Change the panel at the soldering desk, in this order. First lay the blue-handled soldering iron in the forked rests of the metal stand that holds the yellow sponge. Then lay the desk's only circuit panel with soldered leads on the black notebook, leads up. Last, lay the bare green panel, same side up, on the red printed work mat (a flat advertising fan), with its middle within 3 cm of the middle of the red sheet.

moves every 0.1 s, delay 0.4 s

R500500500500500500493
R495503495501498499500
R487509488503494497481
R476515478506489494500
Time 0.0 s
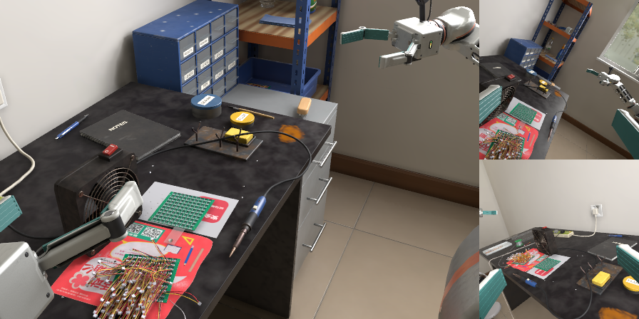C532 R567593509407507464464500593144e680616473 L456577354525507597593471478144e498604239

R468521470508485492470
R463525465510483490500
R461527463511482490488
R460527463511482489500
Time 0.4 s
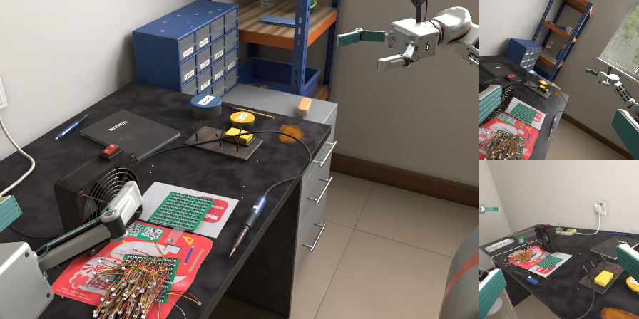C532 R564595507409509460460499592142e680616474 L456577354525507597593471478144e498604239

R461527463511482489487
R467523468509484491500
R476517476507488493500
R483512484505492495500
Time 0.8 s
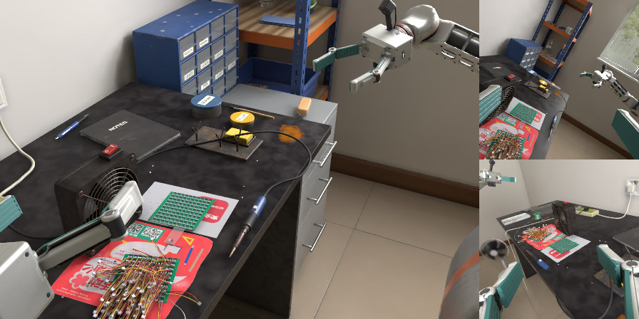C532 R553602497419522446444494583104e674608486 L456577354525507597593471478144e498604239

R486509487504494496500e483467519
R486509488504494497500e483465518
R486509488504494497489e481471516
R487509489504495497500e480489511
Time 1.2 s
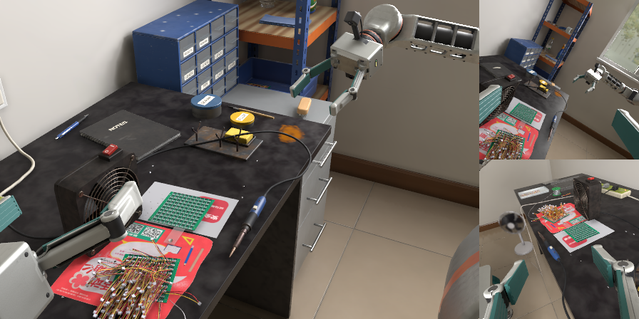C532 R541610485434537435428493569091e664595500 L456577354525507597593471478144e498604239

R487509489504495496500e478508507
R487509488503494496500e476522504
R487509488503494496500e473528502
R486509487503494497500e472529500
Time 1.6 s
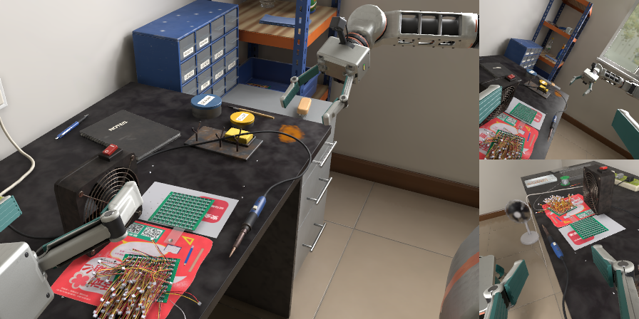C532 R535614480442544431422493562089e657584507 L456577354525507597593471478144e498604239

R485509487504494497488e469529499
R479515480506490495500e454533498
R471521472508487492491e437531499
R465530466509485491500
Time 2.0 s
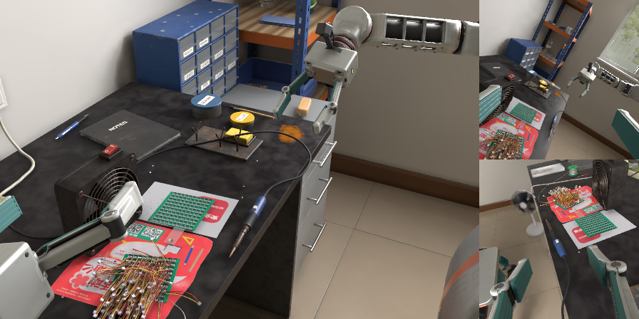C532 R531617476449549429417495556080e649589509 L456577354525507597593471478144e498605239

R467537464509486492500
R475538470506490495500
R485534478
R493523488
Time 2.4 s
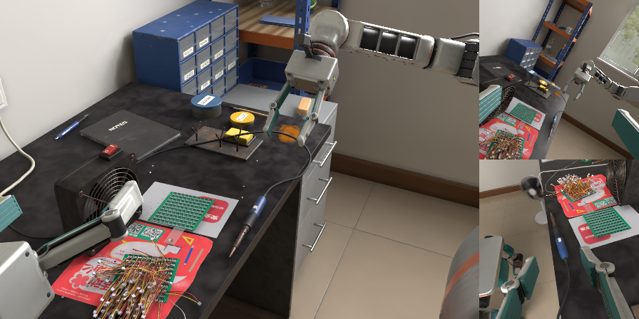C532 R525622470459556428412497547061e634600508 L456577354525507597593471478144e498604239

R498512494501500500500
hold
R500501500
hold
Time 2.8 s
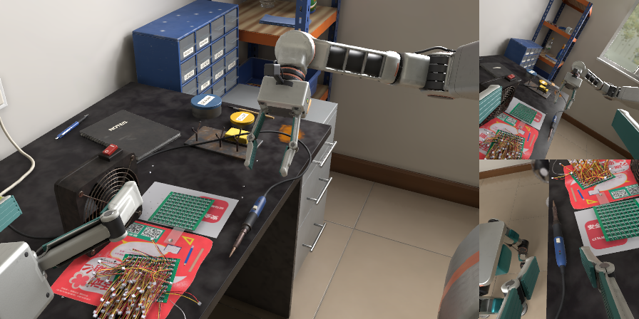C532 R515635458474564427406501534060e615607506 L456577354525507597593471478144e498604239

R500501500500500500495
R499506496500501500500
R498512492500501500489
R497519488
R496522487500501500495
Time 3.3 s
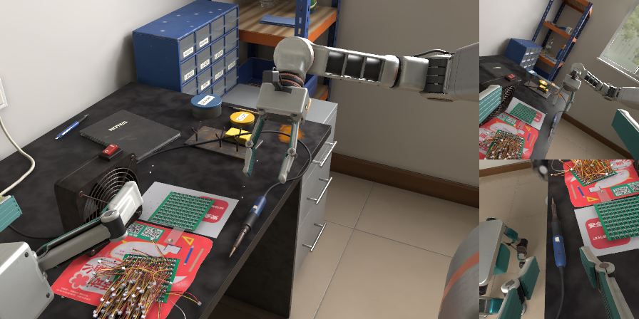C532 R515637458474564428406500534060e615608505 L456577354525507597593471478144e498604239

R496522487
R496520488500502501500
R497513492
hold
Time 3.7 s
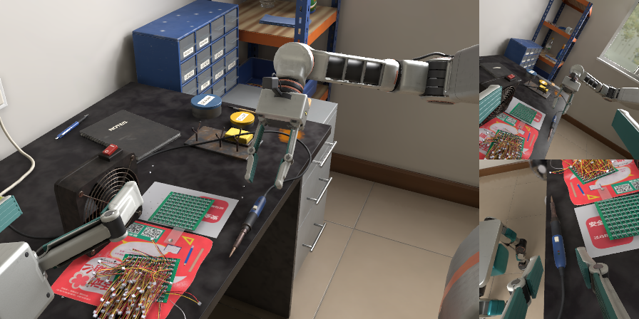C532 R514641456474564428406500535049e615610505 L456577354525507597593471478144e498604239

R499501499500500500500
R500500500500500500460
R500500500500500500460
R500500500500500500460
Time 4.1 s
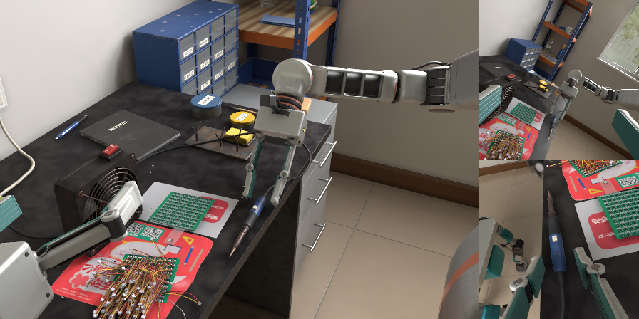C532 R513648451472564429407500536045e615614502 L456577354525507597593471478144e498604239

R500500500500500500467
hold
hold
hold
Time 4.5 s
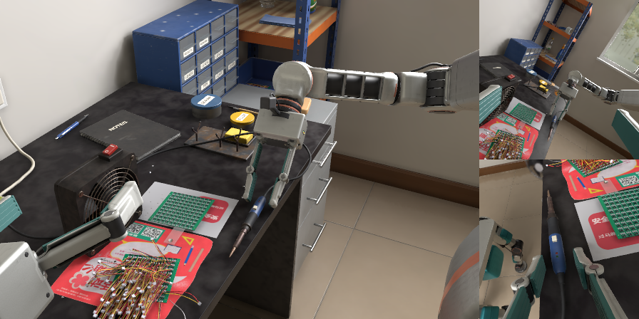C532 R513648451472564429407500536042e615614502 L456577354525507597593471478144e498604239

hold
R500487500
R500473501500501500500
R499459505500505500500
R499456509500510499500e508488507
R497466514500516499500e515493505
